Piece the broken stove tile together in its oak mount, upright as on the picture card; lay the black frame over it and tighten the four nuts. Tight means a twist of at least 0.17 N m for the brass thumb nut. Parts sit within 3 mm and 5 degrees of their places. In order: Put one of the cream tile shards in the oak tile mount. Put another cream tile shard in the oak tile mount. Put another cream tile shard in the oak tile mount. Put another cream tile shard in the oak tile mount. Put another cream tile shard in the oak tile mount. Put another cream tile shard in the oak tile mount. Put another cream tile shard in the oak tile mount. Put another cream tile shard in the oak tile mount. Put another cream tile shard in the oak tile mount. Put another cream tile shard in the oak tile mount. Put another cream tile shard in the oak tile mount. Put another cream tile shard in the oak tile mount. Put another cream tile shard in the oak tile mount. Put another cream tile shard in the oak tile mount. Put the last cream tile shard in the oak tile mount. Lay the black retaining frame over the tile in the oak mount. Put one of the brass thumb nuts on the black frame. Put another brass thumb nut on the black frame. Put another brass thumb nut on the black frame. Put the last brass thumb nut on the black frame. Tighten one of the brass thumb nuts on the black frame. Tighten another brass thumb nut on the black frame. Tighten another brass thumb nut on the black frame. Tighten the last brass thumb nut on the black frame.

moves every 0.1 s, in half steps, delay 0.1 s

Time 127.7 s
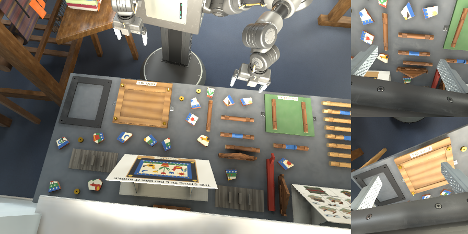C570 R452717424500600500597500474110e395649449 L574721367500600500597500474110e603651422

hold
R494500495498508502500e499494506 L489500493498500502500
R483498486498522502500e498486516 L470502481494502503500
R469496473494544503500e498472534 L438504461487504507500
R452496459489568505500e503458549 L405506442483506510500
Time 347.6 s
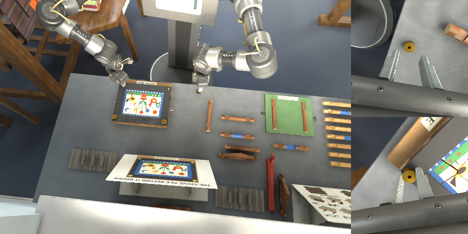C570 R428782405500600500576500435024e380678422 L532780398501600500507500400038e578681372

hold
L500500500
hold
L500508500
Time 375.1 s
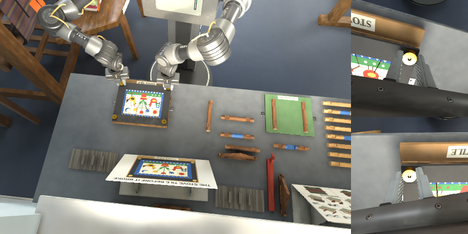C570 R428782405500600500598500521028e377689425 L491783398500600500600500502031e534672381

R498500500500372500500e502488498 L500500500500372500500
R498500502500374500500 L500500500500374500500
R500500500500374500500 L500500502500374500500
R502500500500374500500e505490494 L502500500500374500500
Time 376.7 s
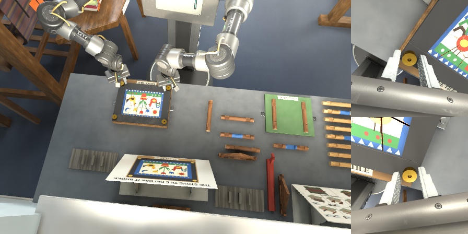C570 R428783405499600500414499449033e379683423 L491783398499600500407499464033e541688377

R500498500500374500500e500494500 L500500500500372500500e498498500
R502500500500374500500e502492498 L500502502502372500500
R500498500500372500500 L500500500502372500500e498498500
R500498500500390500484 L502498498500388500484e496494500
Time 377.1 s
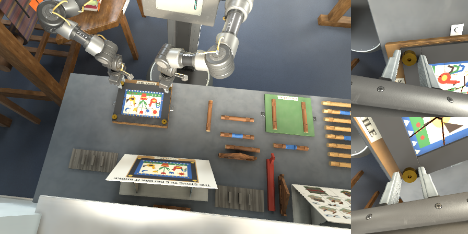C570 R428783405500600500483500401033e380681423 L491783398500600500467500405033e541688377

R500500500500470500500 L502500500500470500500
R500502500500558500500 L500500502500560500500e492480503
R500500500500610500500 L500500498500612500500
R500500500500622500500 L500500500500626500500
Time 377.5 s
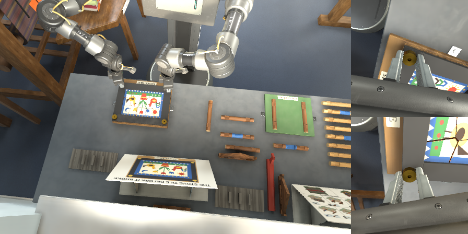C570 R428783405500600500510500401024e380680423 L491783398500600500494500400024e541686377

R500500500500624500491e498506502 L500500500500626500492e485472507
R500500500500624500500 L500500500498626500500
R500500500500624500500 L500500500498626500500
R500500500500624500500 L500500500498626500500
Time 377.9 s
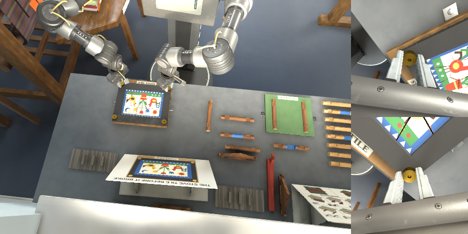C570 R428783405500600500433500426024e379681423 L491783398500600500420500440024e538680378

R500500500500624500500e496508504 L500500500500626500500e485472509
R500500500500624500500 L500500500500626500500
R502500500500622500500 L500500500500624500500
R502500500500622500500 L500500500500626500500
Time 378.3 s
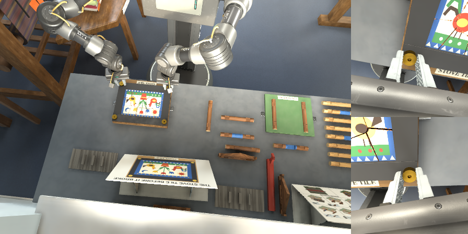C570 R428783405500600500400500502024e378683424 L491783398500600500402500521024e535675379

R502500500500624500500e498506502 L500500500500626500500e491488505
R502500500500624500500 L500500500498626500500
R502500500500624500500 L500500500500626500500e496500502
R502500500500616500500 L500500500500620500500e502502498
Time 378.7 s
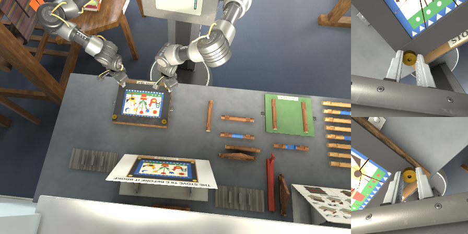C570 R427783405500600500435500576024e378685424 L491783398500600500452500588024e533672381

R502500500500576500500 L500500498500576500500
L500500498500532502500
hold
hold
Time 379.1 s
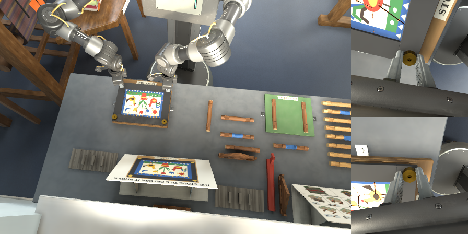C570 R427783405500600500484500599024e377687425 L491783398500600500506500600024e533672381

R502500500500526500500 L500500500500526500490
R502500500500554500500 L500500500500554500500
R502500500500570500500 L500500500500570500500e502508498
R502500500500572500500 L500500500500570500500
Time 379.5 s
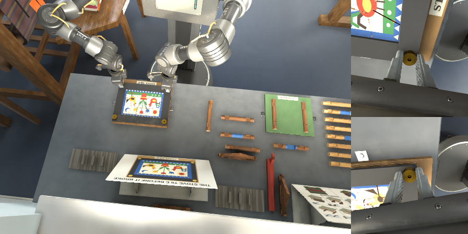C570 R427783405499600500501500600024e377687425 L491783398500600500524500597024e533672381

R502500500500572500500e498502502 L500500500500570500500
R502500498498568500500 L502500500500568500500
R500500500500488500500 L500500500500490500500
hold
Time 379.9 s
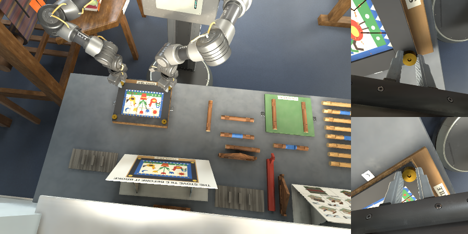C570 R428783405500600500548500588024e377688425 L491783398500600500565500576024e533671381

hold
hold
hold
R498500502500528500500
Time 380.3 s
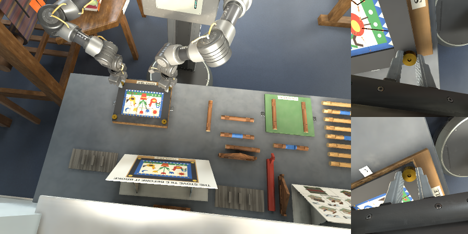C570 R428783405500600500532500595024e377688425 L491783398500600500553500585024e533673380

R496502502500556500500
R496502502500572500500
R496502502500572500500
R498502502500556502500
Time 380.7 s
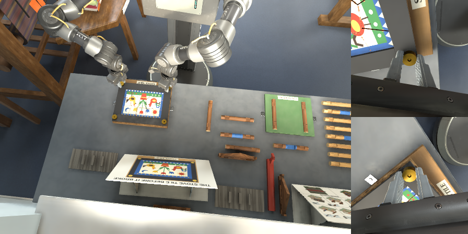C570 R428783405500600500559500581024e377689426 L491783398500600500553500585024e533673380

R500500500500492500500 L500500500500500500500
hold
hold
hold
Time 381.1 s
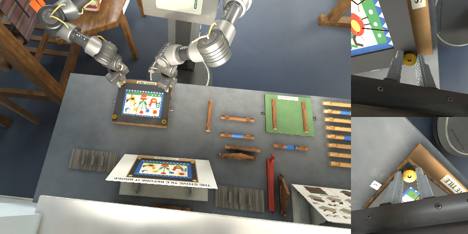C570 R428783405500600500566500575024e376690426 L491783398500600500553500585024e533673380

hold
R500502500500528500500e502486496 L500500500500530500500
R500502498500558502500e507480491 L500500498500560500500e502508498
R500502498500576502500 L500500498500576500500
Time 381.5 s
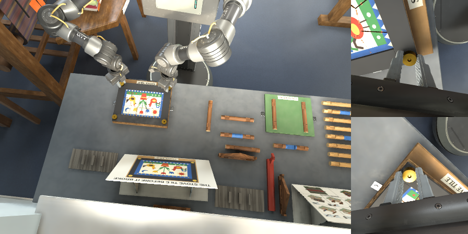C570 R428783405500600500573500568024e376689426 L491783398500600500562500578024e533672380

R500502498500580500500 L500500498500578500500
R498502500500580500500e498502502 L498500500500580500500
R498502502500574500500 L498500500498574500500e502508498
R500502502500548500500 L500500500500548502500
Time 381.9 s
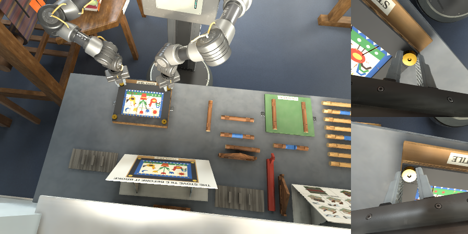C570 R428783405500600500598500521024e377688425 L491783398500600500593500536024e533672381

R500500498500522500500 L500500500500522502500
L500500498500506500500
hold
hold
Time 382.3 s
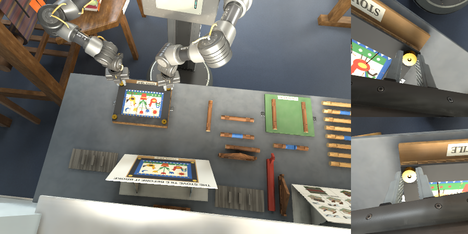C570 R428783405500600500600500506024e377688425 L491783398500600500598500521024e534673380

R500500498500500500515 L500500500500500500515
R500500498500500500512 L500500500500500500512
hold
L500500500
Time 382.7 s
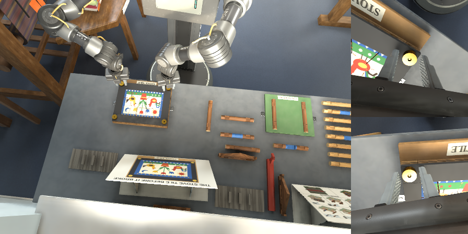C570 R428783405500600500600500506036e377688425 L491783398500600500598500521036e534673380

R500500502
hold
hold
hold
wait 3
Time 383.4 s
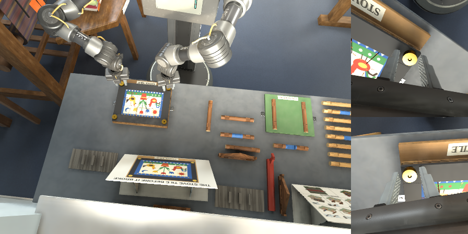C570 R427783405500600500600500506036e377688425 L491783398500600500598500521036e534673380

hold
R500502500
hold
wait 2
R502480500500498500500 L500480500500498500500
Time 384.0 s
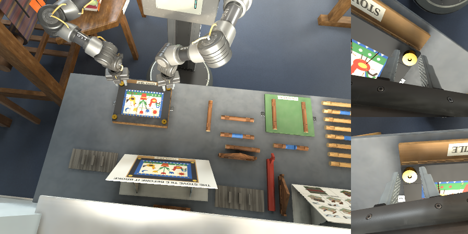C570 R427783405500600500600500506036e377688425 L491783398500600500598500521036e534673380

R500462498500490500500 L500462498500490500500
R499458488498464500500 L499458488500462500500
R498468480500434500500 L498470480500432500500
R497482470500414500500 L497484474500412500500
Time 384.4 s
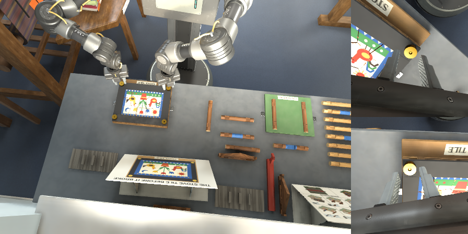C570 R427777404500600500598500521036e377685425 L490777397500600500593500537036e536670380

R498492466500406500500e513480489 L497494472500404500500
R498498466500404500500 L499500472500404500500
R497498468500404500500 L497498472500402500500
R497498468500404500500 L497498472500402500500
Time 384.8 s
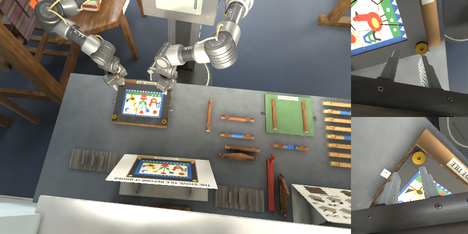C570 R427775397500600500565500576036e378681424 L490775391500600500552500586036e539672378

R497498468500404500500 L497498472500402500500
R497498468500404502500 L497500472500404500500
R497498470498404502500e513482489 L497498470500402500500
R497498470500402500500e513480489 L499500472500402500500
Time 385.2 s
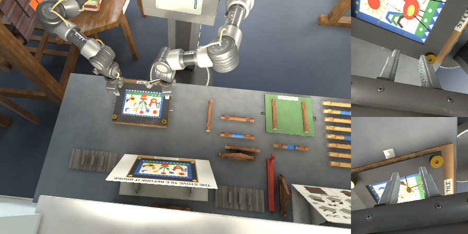C570 R426775390500600500505500600036e381680421 L489775385500600500487500599036e542676377

R497496468500402500500e517482488 L499498472500402500500
R497498468500402500500e517484488 L497498472500402500500
R495498467500402500500e515484490 L497498472500402500500
R495498467500404500500e519484488 L497498472500402500500e498500500
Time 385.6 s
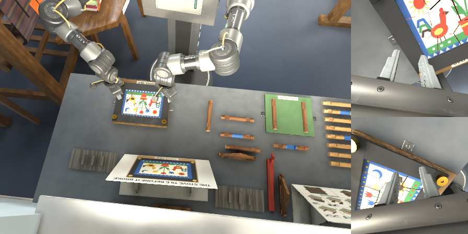C570 R425775384500600500442500581036e385676419 L489775380500600500427499569036e544680376

R497498468500404500500e522484486 L497500472500402500500e496494502
R497498468500404500500e522484486 L497498472498404500500e496500504
R497496468498404500500e521484488 L497498472500404500500e496498502
R497498468498402500500e523484488 L497498472500402500500e494500499
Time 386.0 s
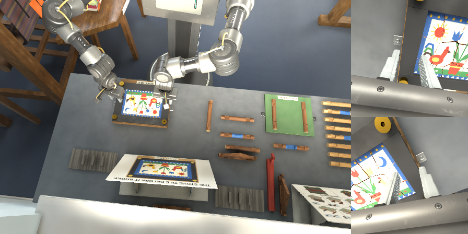C570 R424774378500600500404500529036e389673416 L488775374500600500400500509036e544681376

R497498468500404500500e524488486 L497498472500402500500e496504502
R497496468500404500500e519500488 L497498472500402500500e494502501
R497496468500404500500e517504490 L497498472500402500500e494504499
R497498470500404500500e513508491 L497498472500404500500e492498503
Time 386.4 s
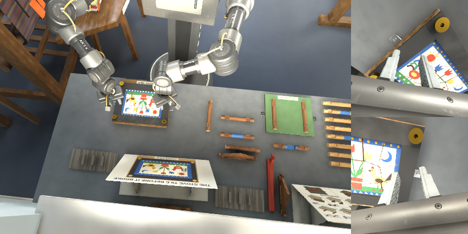C570 R424774371500600500407500463036e393671413 L487774368500600500417500444036e543681376

R495498467500404500500e513512489 L497498474500404500500e493502505
R497498468500402500500e515510490 L497498472500402500500e492502503
R497500468500402500500e515508490 L499498472500402500500e491502505
R497498468498404500500e521504488 L499498472500402500500e490500503
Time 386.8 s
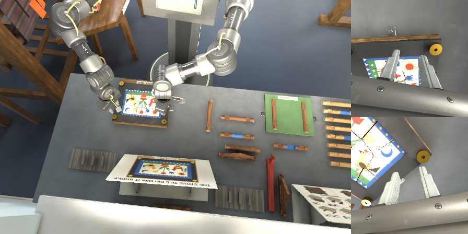C570 R423774365500600500450500414036e396673411 L487774362500600500470500405036e542681377

R497498470500406500500e521504488 L497498472500402500500e487500505
R497498472500416500500e519506490 L497498472500402500500e488510503
R498498476500428500500 L497498472500404500500e487506505
R498498482500448500500 L497500472500404500500e488510503
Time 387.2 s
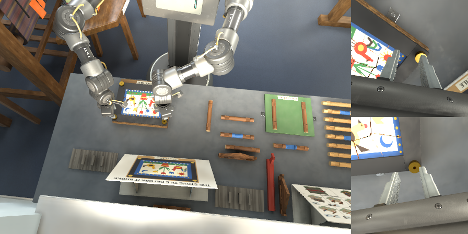C570 R423773359500600500508500400036e401674409 L486774357500600500536500407036e539682377

R499498490498464502500 L497498472500406500500e485506505
R500500496498482502500 L498498476500412500500e487506505
R498498498500494500500 L498496480500426500500e488500503
L497498486498446500500
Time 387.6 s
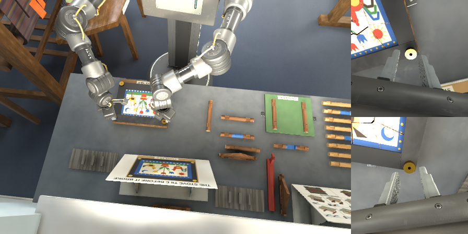C570 R422773357499600499530500405036e403673408 L486773351500600500584500445036e537683378

R500500500500500500500 L499498490500466500500
L501502494500482500500
hold
L500500500
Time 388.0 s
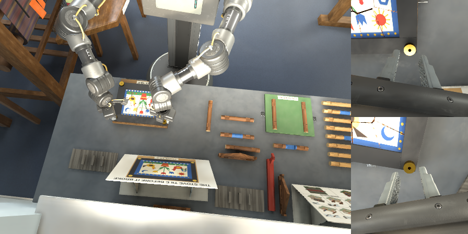C570 R422773357500600500530500405036e403673408 L485773349500600500594500465036e535684379

R500498500
hold
R500502500500494500500 L500504502500492500500
R500510500500484500500 L502510502500480500500
R500520500500472500500 L502518502500464500500
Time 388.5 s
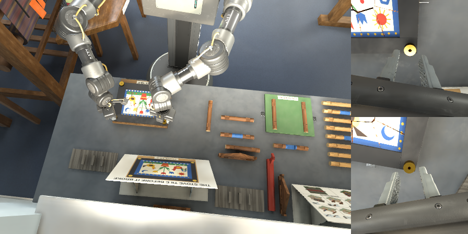C570 R422774357500600500533500405036e403673408 L485774350500600500595500468036e535684379

R500530500500462500500 L502524500500450500500
R500534500500466500500 L500532502500452500500
R502534500500480500500 L500536502500472500500
R502526500500492500500 L500530502500490500500
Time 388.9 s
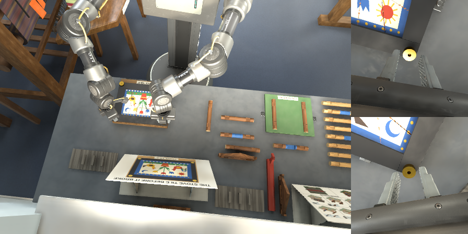C570 R422779356500600500552500415036e405675407 L485779350500600500600500497036e535690379

hold
hold
hold
R500500502500500500481 L502500500500500500481
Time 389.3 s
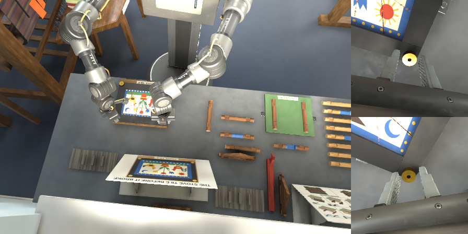C570 R423782356500600500554500416036e405678406 L485782350500600500600500499036e534692379

hold
hold
hold
hold
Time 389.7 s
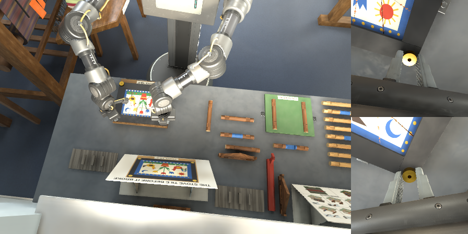C570 R422782357500600500554500416024e405678406 L485782350500600500600500499024e535693379

hold
R500500500500508500492 L502500500500508500491
R500500500500550500500 L500500500498548500500
R500500500500596500500 L500500500498594500500
R500500500500622500500 L500500500500622500500e494468501
